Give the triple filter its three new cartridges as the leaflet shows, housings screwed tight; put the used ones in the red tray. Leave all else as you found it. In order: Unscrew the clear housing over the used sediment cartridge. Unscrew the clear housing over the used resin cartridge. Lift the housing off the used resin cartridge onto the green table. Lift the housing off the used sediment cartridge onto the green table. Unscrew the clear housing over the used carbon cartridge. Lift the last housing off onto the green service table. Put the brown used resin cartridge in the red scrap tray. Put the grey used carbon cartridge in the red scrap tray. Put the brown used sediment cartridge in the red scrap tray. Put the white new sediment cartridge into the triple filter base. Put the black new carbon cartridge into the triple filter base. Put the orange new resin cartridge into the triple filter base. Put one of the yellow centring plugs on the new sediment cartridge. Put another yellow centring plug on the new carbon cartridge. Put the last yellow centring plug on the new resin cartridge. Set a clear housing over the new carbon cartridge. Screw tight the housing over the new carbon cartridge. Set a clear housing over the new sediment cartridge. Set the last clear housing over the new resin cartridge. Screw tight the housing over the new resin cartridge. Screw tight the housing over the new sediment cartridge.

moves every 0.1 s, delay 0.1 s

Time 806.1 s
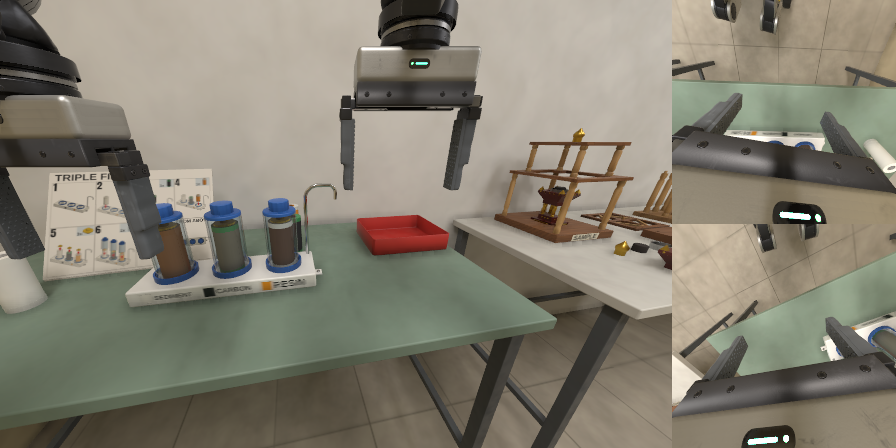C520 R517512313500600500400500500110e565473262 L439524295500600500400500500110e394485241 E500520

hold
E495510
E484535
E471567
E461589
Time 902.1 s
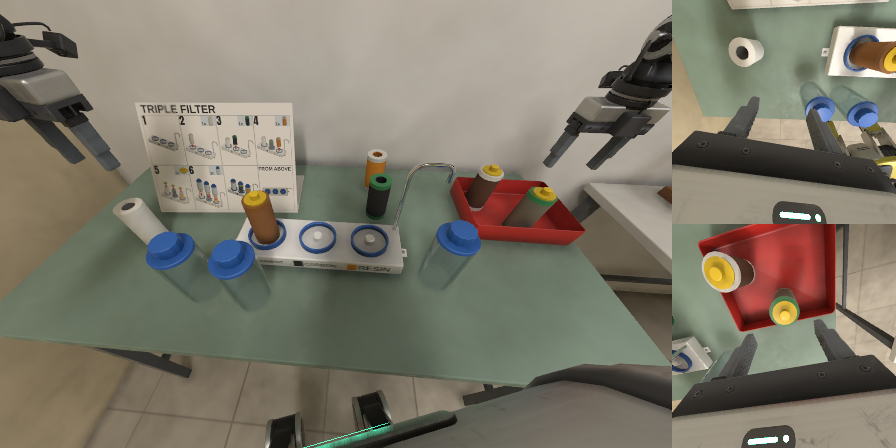C548 R625561355500600501600500492080e614513283 L398550329500600500596500473067e384509260 E488548

R453478497
R440492495
R434496494
R432498494e493491507
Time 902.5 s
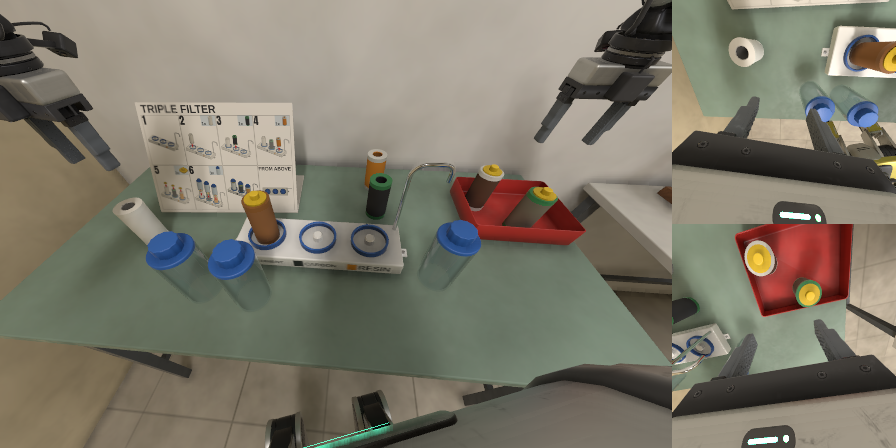C548 R604552353501600501600499492080e613511283 L398550329500600500596500473067e384508260 E488548

R431499494e489488511
R431499495e485488515
R431498495e481487518
R431498494e477487521
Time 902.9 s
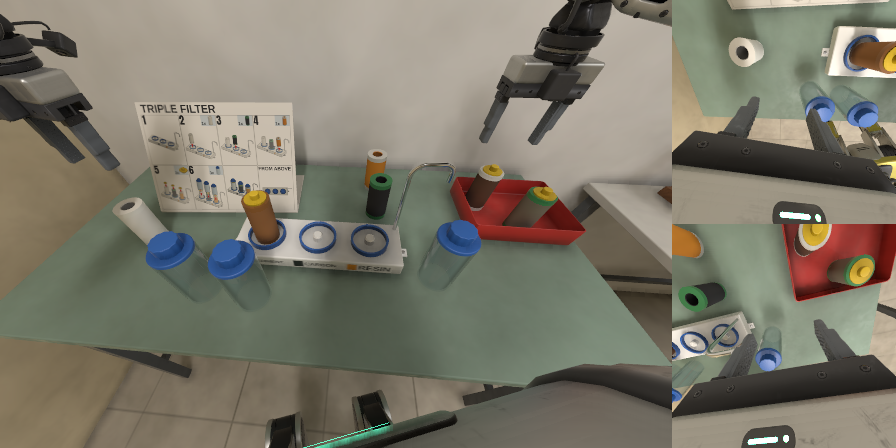C548 R574550350501600500600499492080e607505289 L398550329500600500596500473067e384508260 E488548

R431499494e473486522
R431499494e468485523
R431498494e463486523
R432498494e459487523
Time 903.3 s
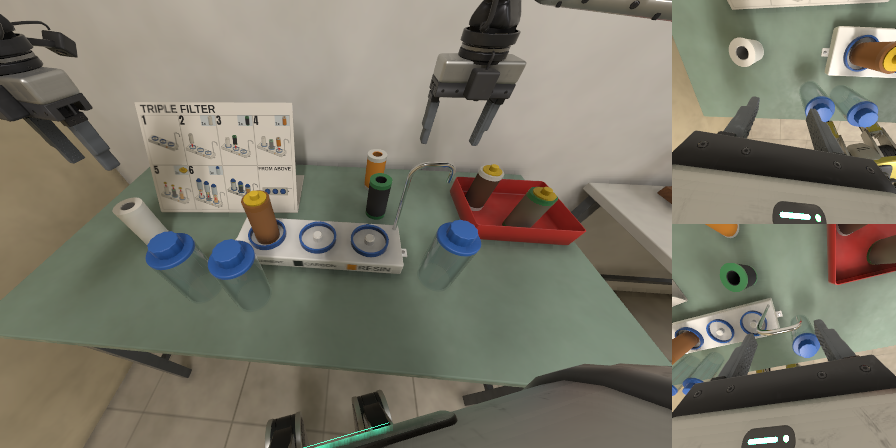C548 R544550347501600500600499492080e593498299 L398550329500600500596500473067e384509260 E488548

R432498495e456489521
R432498495e451490519
R432498495
R432498494
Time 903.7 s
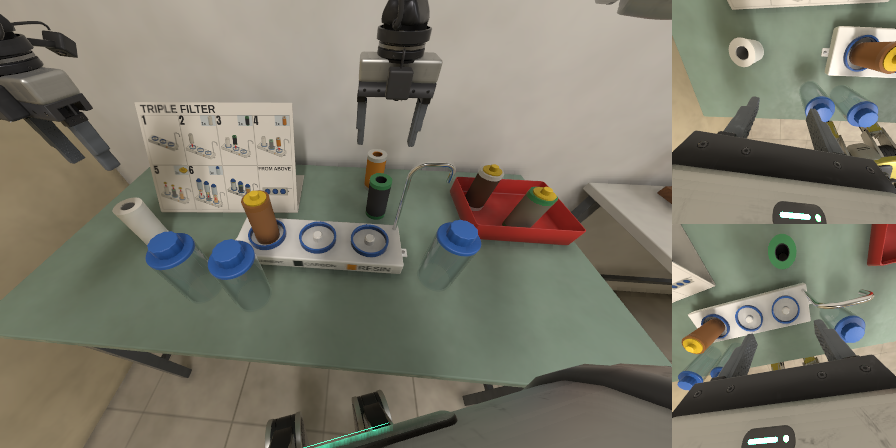C548 R514549345501600500600499492080e571494307 L398550329500600500596500473067e384508260 E488548

R433498494
R433498494
R433498495
R433498495
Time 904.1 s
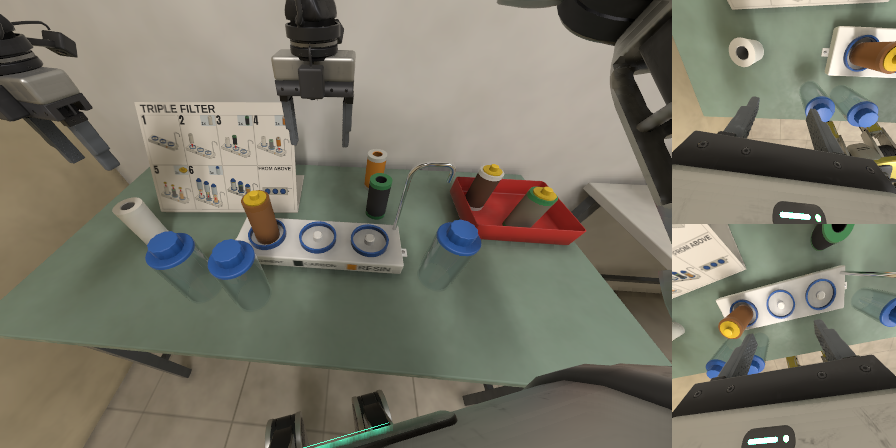C548 R484548342500600500600500492080e544495310 L398550329500600500596500473067e384508260 E488548

R435500495
R445511496
R462528497
R480541500
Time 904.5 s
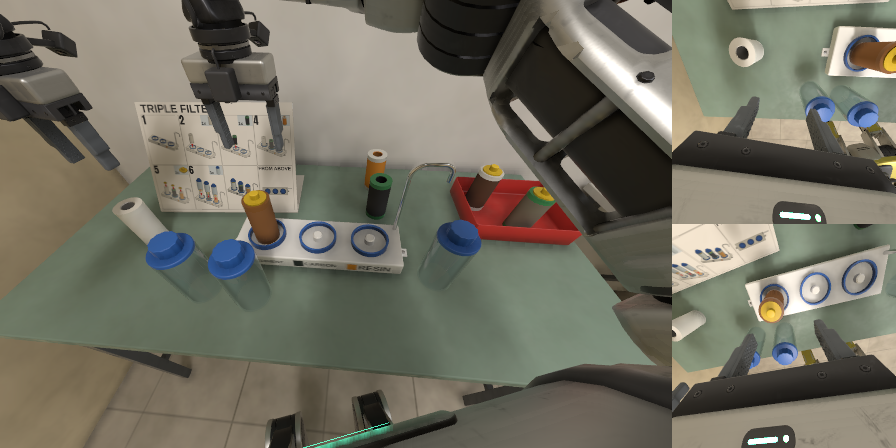C548 R458551340500600499600500492080e520502305 L399550329500600500596500473067e384508260 E488548

R493546502
R500538501
R501521500
R501508501
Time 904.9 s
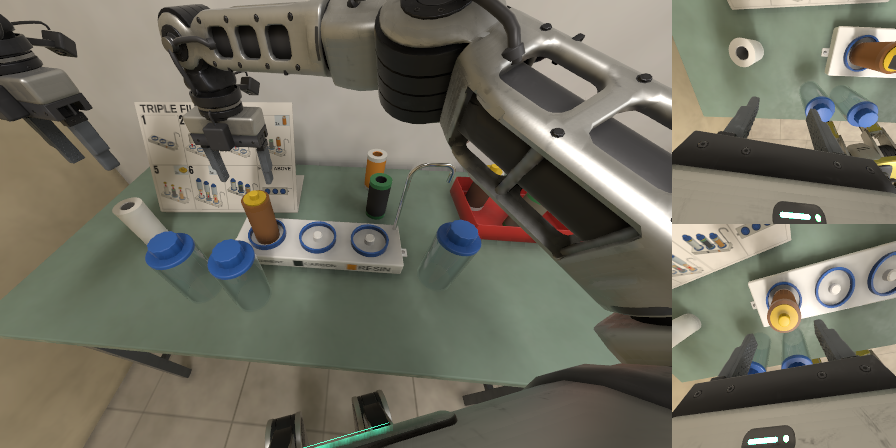C548 R455568339500600500600500492080e519509307 L398550329500600500596500473067e384508260 E488548

hold
hold
R500500500
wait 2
R500502500
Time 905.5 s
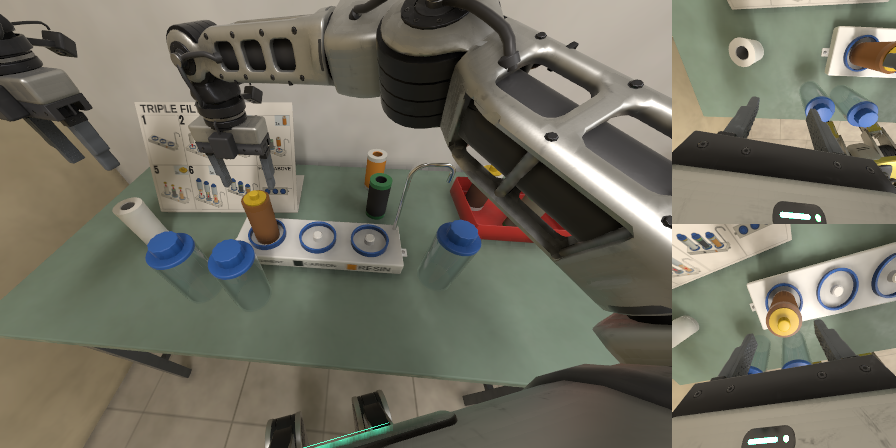C548 R455569340500600500600500492080e519510307 L398550329500600500596500473067e384508260 E488548

R500505500
R500514500
R500523500
R500528500
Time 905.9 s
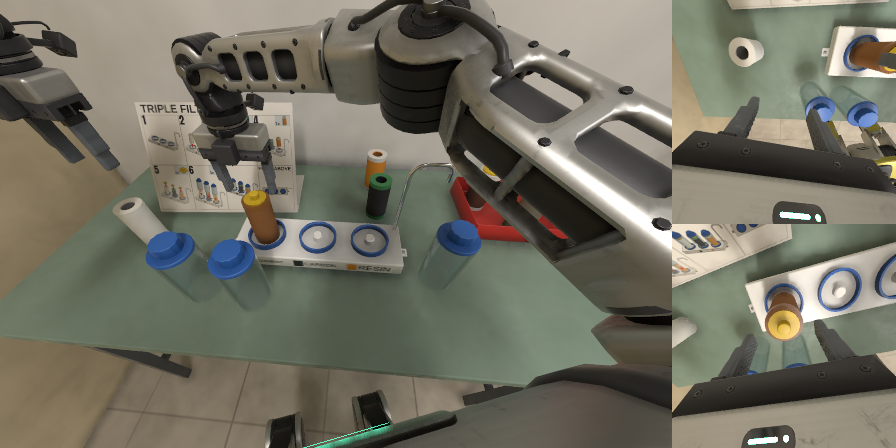C548 R454575340500600500600500492080e519513308 L398550329500600500596500473067e384508260 E488548

R500529500
R500525500
R500518500
R500510500
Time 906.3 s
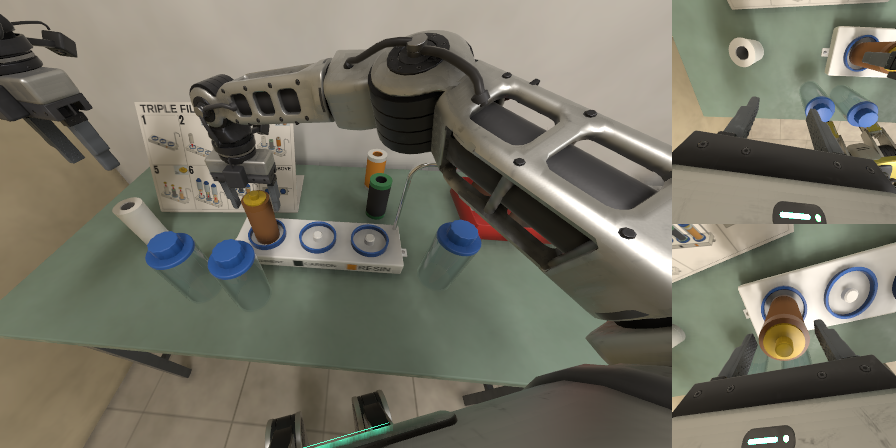C548 R455586340500600500600500492080e518518309 L398550329500600500596500473067e384508260 E488548

R500505500
hold
hold
hold
R500500500500500500460
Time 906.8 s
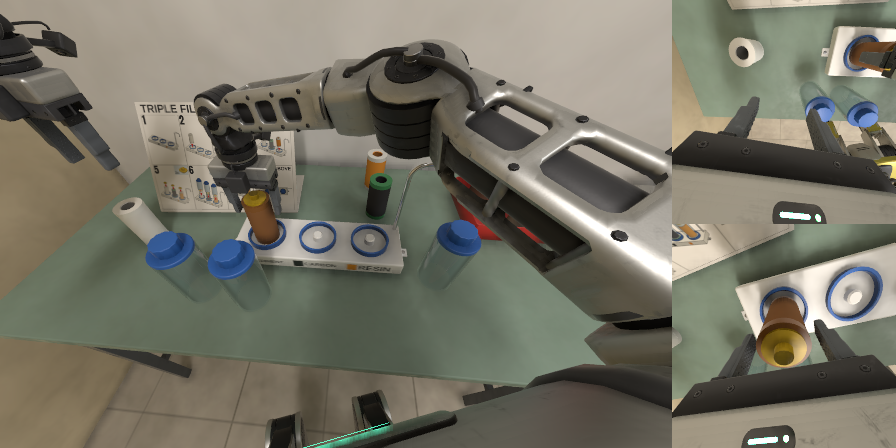C548 R455587340500600500600500492080e518519309 L398550329500600500596500473067e384508260 E488548

R500500500500500500460
R500500500500500500460
R500500500500500500490
R500496500500500500490
R500491500500500500490
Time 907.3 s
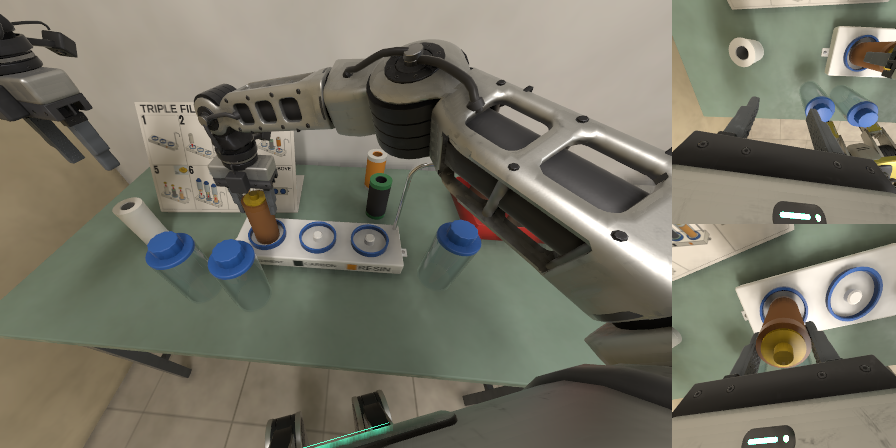C548 R455587340500600500600500492058e518518309 L398550329500600500596500473067e384508260 E488548

R500476500e500484498
R500457500
R500443500
R500437500
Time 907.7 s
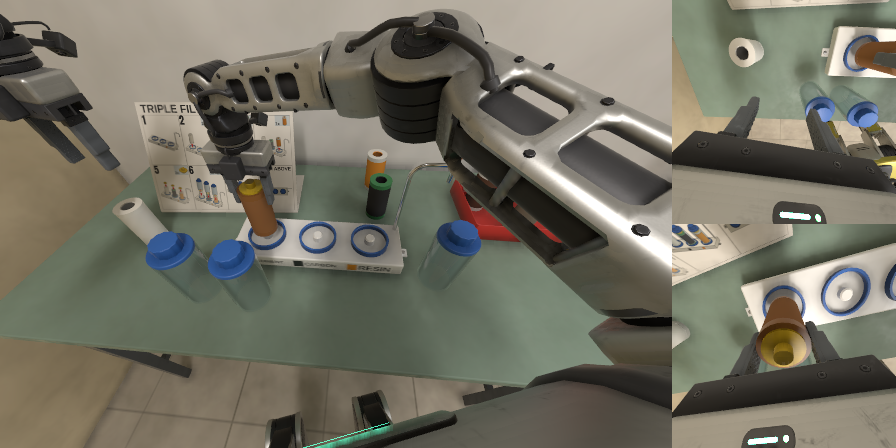C548 R455573340500600500600500492058e519509307 L398550329500600500596500473067e384509260 E488548

R500434500
R500434500
R504439500
R512447501500501500500
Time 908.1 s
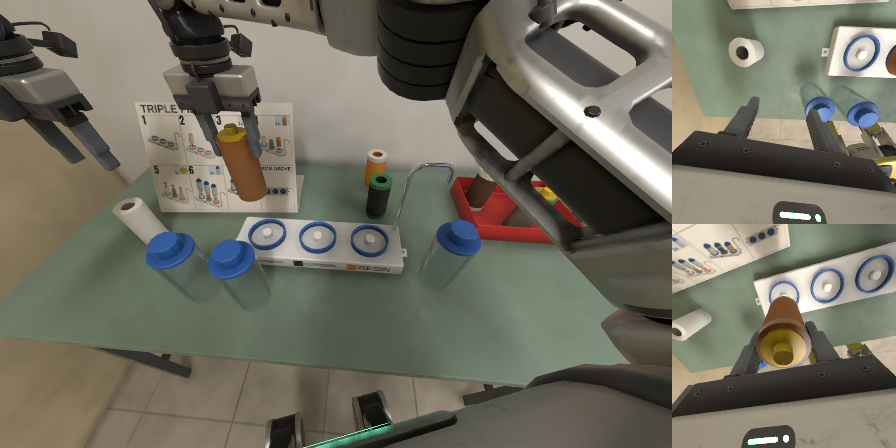C548 R455545340500600500600500492058e515499301 L398550329500600500596500473067e384509260 E488548

R525462503500503500500
R539480505500506500500
R549492505499507500500
R557496506499508500500
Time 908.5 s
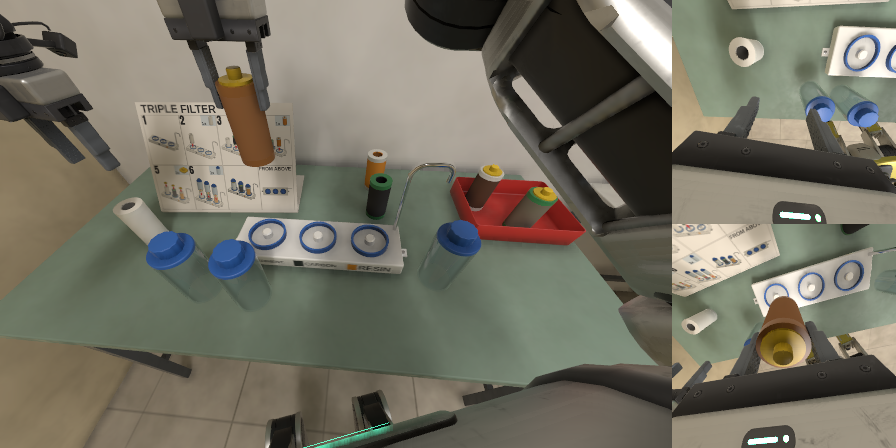C548 R468531341500600501599500486058e531490304 L398550329500600500596500473067e384509260 E488548

R562497506500508500500e563487506
R565497507500509500500
R566497507499509500500
R566497507499509499500
